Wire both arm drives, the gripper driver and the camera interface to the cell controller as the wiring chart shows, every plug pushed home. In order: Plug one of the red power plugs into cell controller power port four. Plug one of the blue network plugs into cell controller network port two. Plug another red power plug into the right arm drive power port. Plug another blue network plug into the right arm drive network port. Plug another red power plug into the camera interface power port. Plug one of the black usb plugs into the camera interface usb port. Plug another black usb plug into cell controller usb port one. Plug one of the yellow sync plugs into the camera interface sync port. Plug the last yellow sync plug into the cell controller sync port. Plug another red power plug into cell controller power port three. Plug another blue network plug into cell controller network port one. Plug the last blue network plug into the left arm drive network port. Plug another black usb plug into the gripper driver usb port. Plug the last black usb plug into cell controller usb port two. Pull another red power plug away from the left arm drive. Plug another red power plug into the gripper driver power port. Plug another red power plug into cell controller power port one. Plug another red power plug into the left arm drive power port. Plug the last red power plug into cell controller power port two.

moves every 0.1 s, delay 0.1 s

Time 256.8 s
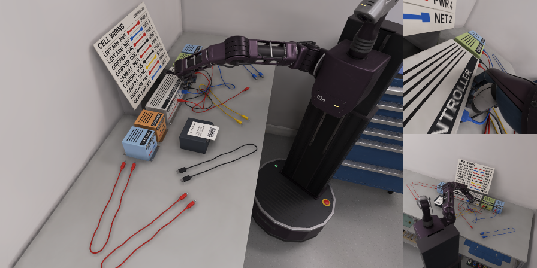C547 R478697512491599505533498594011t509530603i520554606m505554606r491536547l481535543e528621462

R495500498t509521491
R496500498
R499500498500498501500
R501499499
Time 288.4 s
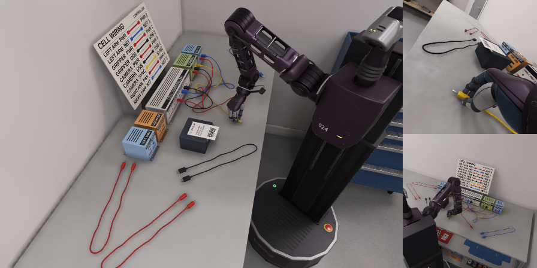C547 R539706465511599487424500435006t513530604i521548605m505549605r492534551l483533546e532602474

R497470505500506500500m500494497r500500498l500500498
R490466516500512500500
R482469530500519500500
R476476540500524500500r500501498l500501499
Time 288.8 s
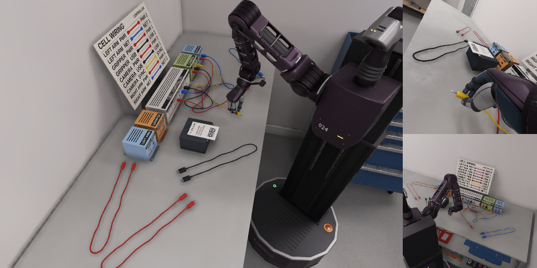C547 R535694470509599486415500448006t513530604i521548605m505549605r492533550l482533544e535592467

R474483544500526501500e507494502
R472487546500528501500e504498503
R474490542500528500500e494505497
R477492538500529500500e490507494
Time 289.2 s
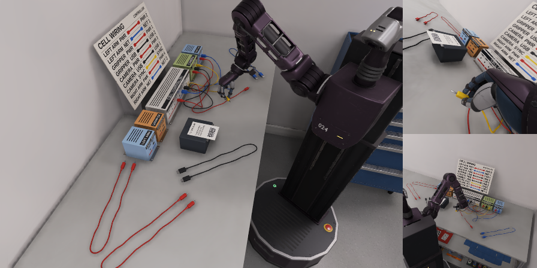C547 R523688488503598483402500482006t513530604i521548605m505549605r492534548l482534544e536591467

R481494531501528500500
R485497525501529501500r500501499l500501499
R488498520501529501500
R490500517501529500500
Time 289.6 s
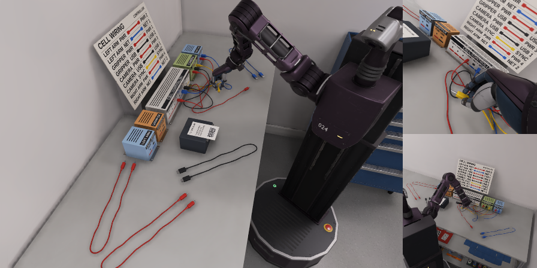C547 R516687499496598483402500521006t513530604i521548605m505549605r492535547l482535543e534592464

R491500516501529500500
R491501515501529500500
R491500515501529500500
R491500515500528500500
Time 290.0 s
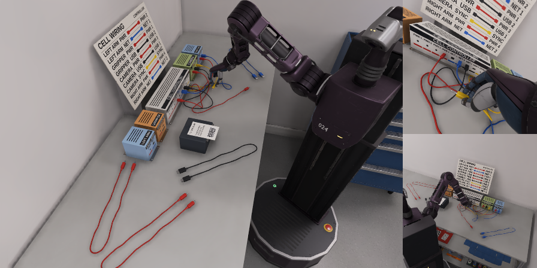C547 R512687505490599486418500557006t513530604i521548605m505549605r492535547l482535543e532592460

R491500515500528500500
R491500515500528500500
R490499515501529500500
R490499515501529500500
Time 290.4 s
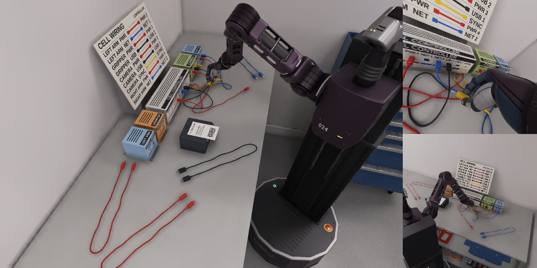C547 R508687512486599491446500584006t513530604i521548605m505549605r492535547l482535543e530593456

R490500514501528500500
R491500515500528500500
R491500515500528500500
R490501515500528500500
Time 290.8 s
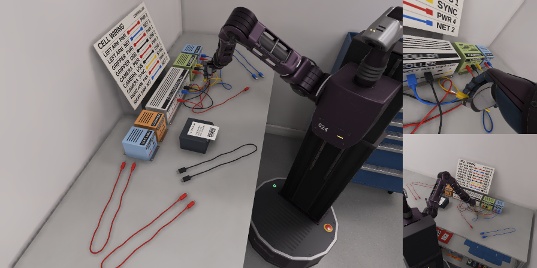C547 R503687518483599497483500599006t513530604i521548605m505549605r492535547l482535543e529594454

R488504515501527500500e494512508
R485510514501527500500
R485515513501523500500
R485519508500516500500
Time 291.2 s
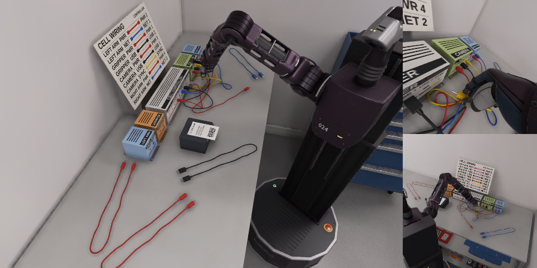C547 R498691524483599504519500598006t513530604i521548605m505549605r492535547l482535543e526600459

R489516504500509500500
hold
hold
R501499499t501509497i498493498m500497499r499501499
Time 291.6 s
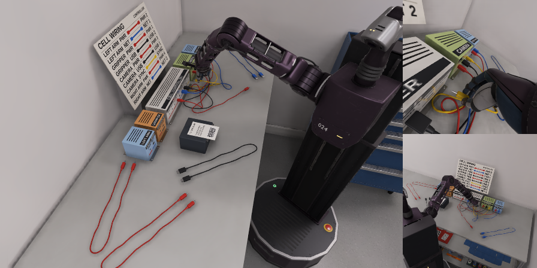C547 R494695525484599505527500596006t513530604i521548605m505549605r492535547l482535543e524605461

hold
hold
hold
hold
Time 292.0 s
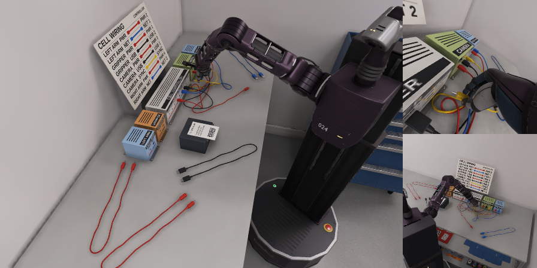C547 R494696525484599505527500596006t513529604i520547606m505549605r491536547l482535543e524605461

R497501501500506500500e501505509
R493502502500511499500
R491503503499512499500
R491503502499510499500t502511496m500495498
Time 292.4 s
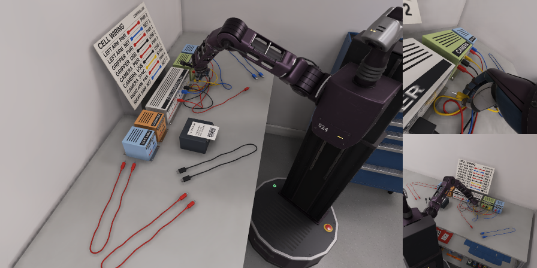C547 R492696526485599506537500593006t512529604i520547606m505549605r491536547l482535543e524607464

R493502502t502512496i498493497e501509513
R494500501t502509497i498494497m500496498e502506511
R495499501500500500500e502504509
R495499501
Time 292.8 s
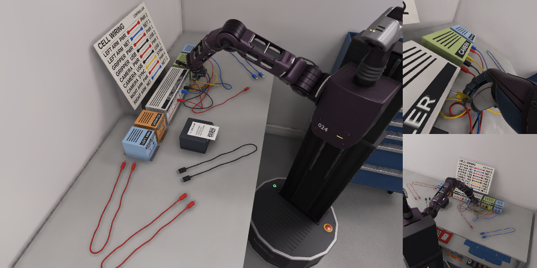C547 R489697527486599506542500591006t513529604i520548605m505549605r491536547l482535543e525610468

R496499501i499494498
R497500500
R497499500
R498499500
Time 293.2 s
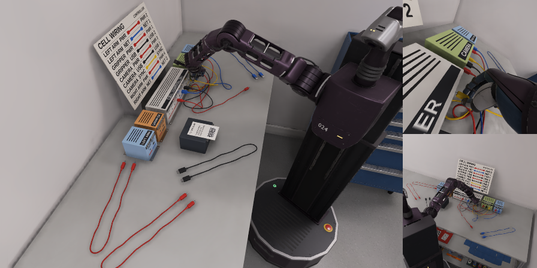C547 R488697527487599506542500591006t513529604i520548605m505549605r491536547l482535543e525611469

R498499500
Rt501511497i498493498
Rt501512496i498492497m500496498
Rt502514495m500495498
hold
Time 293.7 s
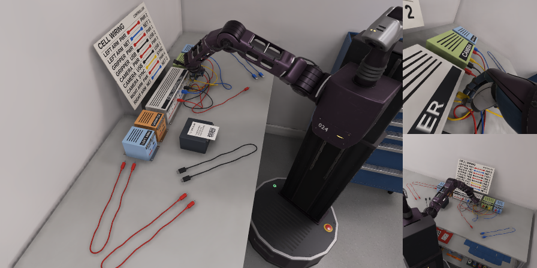C547 R487697528487599506542500591006t512530604i519548605m505549605r491536547l482535543e525611469

Rt503520492i498489495m500491496r500500501
Rt504526488i497485494m499488494
R499500499
R496500499t504526487
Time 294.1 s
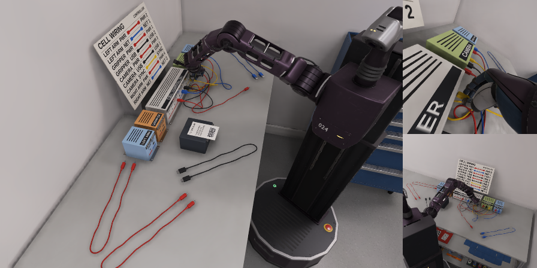C547 R487697528486599506542500591005t512531604i518548606m504548605r491536547l482535543e525611469

R495500500i499485493m501488494r500500499
R493500501
R493500500
R491500500
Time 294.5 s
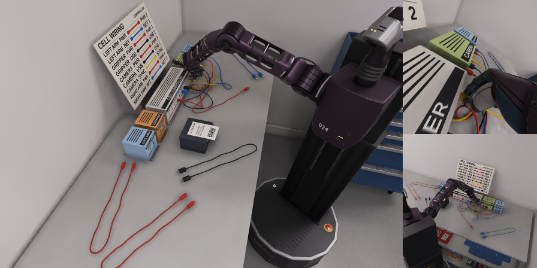C547 R486697528487599506542500591005t511531604i518548605m507549605r491536547l482535542e524613470

R490500500
R489500500
R490500499
hold
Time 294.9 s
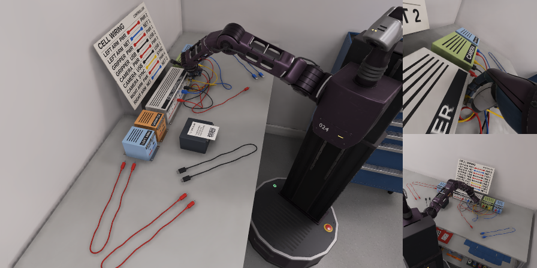C547 R484697529487599506542500591005t509531603i518548605m507550605r491536547l482535542e524615471

Rt508524489
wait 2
R496500498t509524488m497486492
R499499498
R502499498
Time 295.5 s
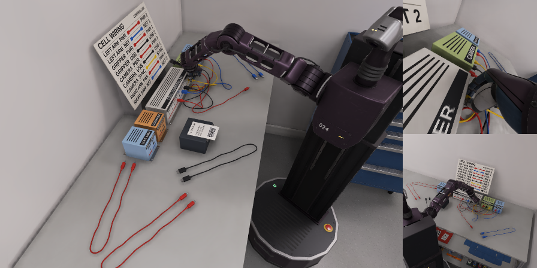C547 R484697529487599506542500591005t509531603i518548605m503550605r491536547l482535542e524614471

R505499498t510525488
hold
Rt507525489i498484493m503489495
Rt504525488i499485494
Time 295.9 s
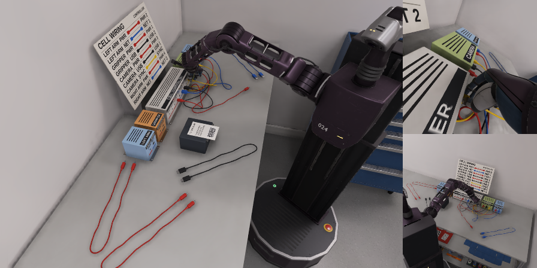C547 R485697528486599506541500591004t512531604i518548605m502548604r491536547l482535542e524613470

R501498498500501500500
R501499499
hold
R500499499t503524489i495487494m500489495
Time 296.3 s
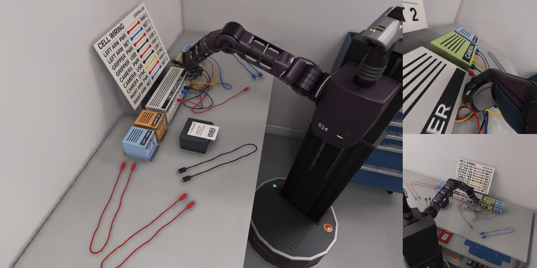C547 R485697528487599506542500591004t513531604i523547606m504548604r491536547l482535542e524613470

R500498499t501515494i496493497m500495497r500499503l501499503
R500497499t500501499i498501499m501502500r500498507l501497504
R500496499t500494501i500505500m501506501r500499505l500499505
R501493499t500493501i500506500l500499503
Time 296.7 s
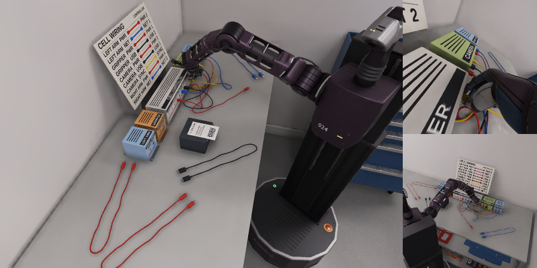C547 R485697528487599506542500591008t513530604i521550605m505551605r491534552l482533546e525612470

R503487498t500493501i499505500m501505501r500500502
R507483497t500497500i499502500m500502500l500500501
R510481496m500500499l500500501
R510484496t500501500m500499500r500500502l500500501
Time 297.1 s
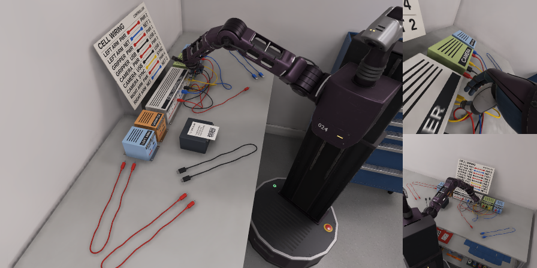C547 R487691528486599506542500591018t513524604i520554605m505555605r491534554l482533548e526607468

R507491498m500499500l500500501
R503497499
Rl501500501
hold
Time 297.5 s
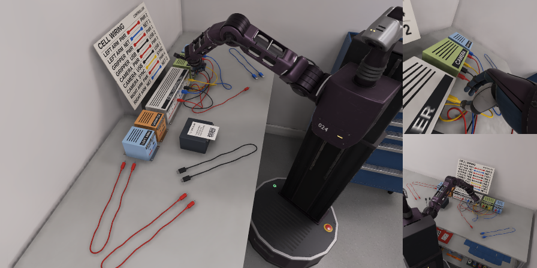C547 R488689527486599506542500591017t513525605i520554605m505554605r491534555l482533549e527605468

Rt500497500i500503500m500503500
R504495494500495500500t500496500i500504500m500504500
R508491488499488500500t500496500
R510490478498480499500
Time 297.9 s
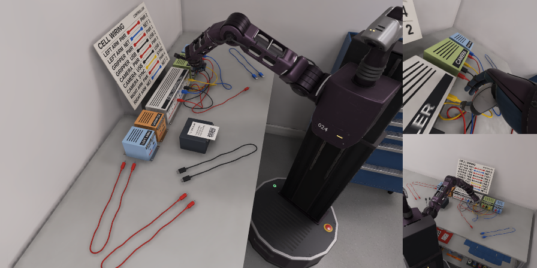C547 R489687525486599505536500593023t513521605i520558605m505557605r491534555l482533550e528601466

R508492470497475498500
R506494466497472498500
R505495466496471498500
R506495467496470497500
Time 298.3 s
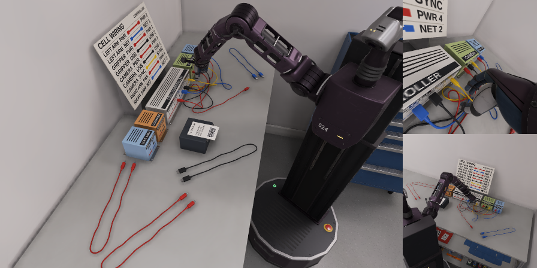C547 R492685513489599496500504600025t513521605i520558605m505558605r491534555l482533550e532592459

R507495468497470497500
R507496469498470497500
R507496470498470497500
R507496472498470497500
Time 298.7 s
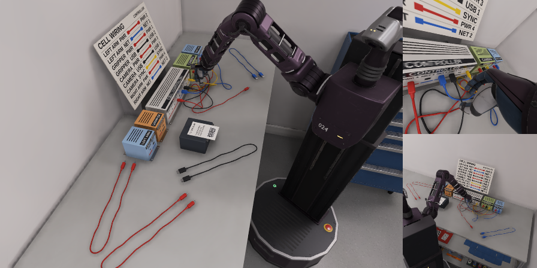C547 R495683501496599490460508591025t513521605i520558605m505558605r491534555l482533550e535586452

R507496473498470497500
R509497475499470497500
R509498476499471497500
R509498478499471497500
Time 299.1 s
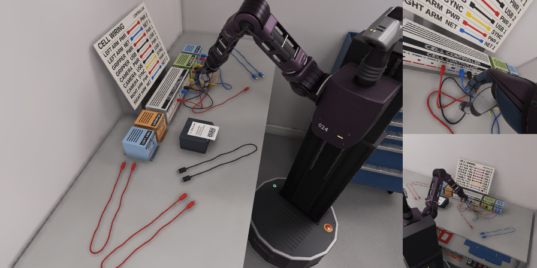C547 R499682491505599489427511567025t513521605i520558605m505558605r491534555l482533550e536584446

R510498479499471497500
R511498481500470498500
R512499483500470498500
R511499485500470499500
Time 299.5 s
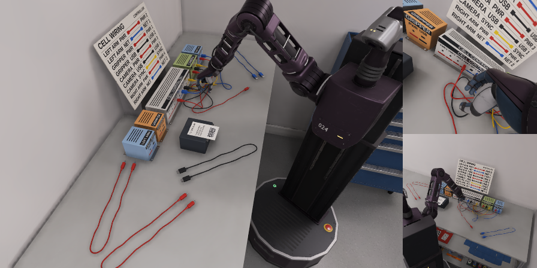C547 R503681483512599493406514532025t513521605i520558605m505558605r491534555l482533550e538582445

R512499486500470499500e506496511
R513499488500470499500e507496512
R514499489500470499500e505497512
R514500491500471499500e498502505
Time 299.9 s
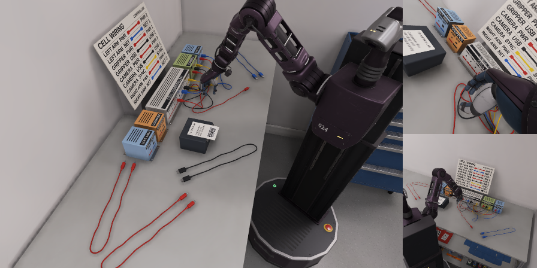C547 R508681479516599499402515491025t513521605i520558605m505558605r491534555l482533550e540581449

R515500494500471499500e494505502
R515501496500471499500
R516501498499470500500
R517501501499470500500
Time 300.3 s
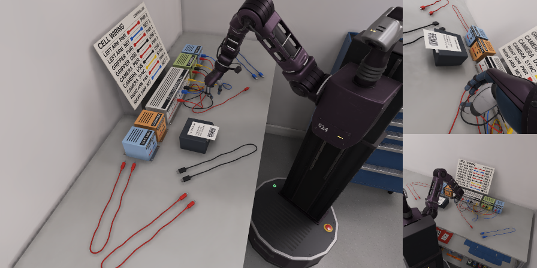C547 R514681477515599505413516453025t513521605i520558605m505558605r491534555l482533550e539582451

R518501504499470500500
R519502505499470500500e494509511
R519503507498471499500e491512509
R520503510498471499500e492513512
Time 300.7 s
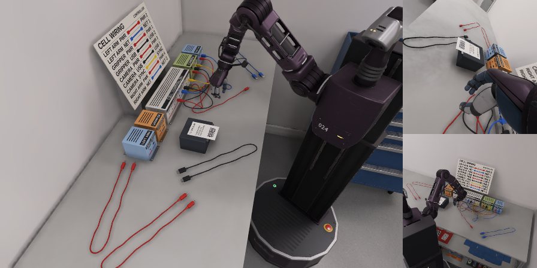C547 R521682480512599509440515422025t513521605i520558605m505558605r491534555l482533550e537585456

R520503513498471499500e495511517
R521504517497470499500e497511520
R522504519497471498500e497512521
R523505522497471497500
